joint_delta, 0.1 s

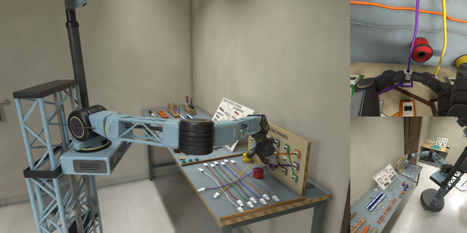R joints 27 87 80 88 -98 59 -53, 878 245 73, 32 24 -92, -46 89 6, 11, tips 0 -19 158, 30 123 158, 0 15 160, -30 121 160. Torso joints 568. Base. Camera 555 -997 719, -12 95 -29, 99 11 -4

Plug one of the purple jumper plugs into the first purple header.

R495501499491502498495489t500513493i500503497m500479487r500505495 B500500500
